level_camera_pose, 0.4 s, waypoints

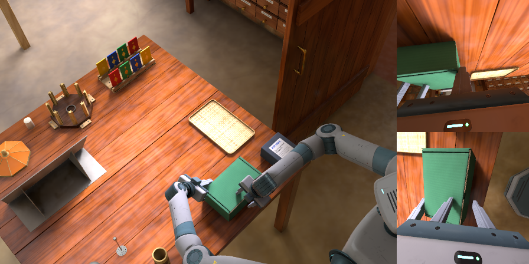R 95 1762 842, -24 94 25, 65 35 -67, 61. L -52 1777 930, 48 70 53, -74 0 67, 0. Base. Camera 1848, -5 83 56, 100 6 0
R524940461476594525565535433061 L487944483548570553426500567000 B500500500

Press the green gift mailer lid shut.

R524942461476594524565534432061
